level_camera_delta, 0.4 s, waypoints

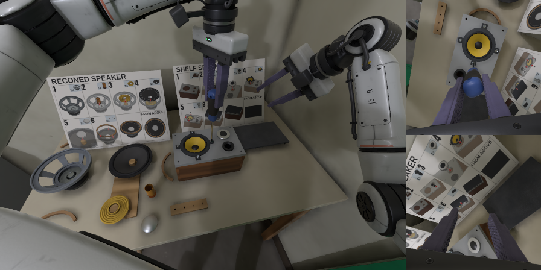R 215 285 462, -37 78 51, 62 62 -49, 57. L 31 245 376, 0 100 0, -59 0 81, 33. Base. Head 18 46. Camera 536, 0 72 70, 100 0 0

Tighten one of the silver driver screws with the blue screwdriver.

R500500500 L500497500500478500468 B500500500 E500500
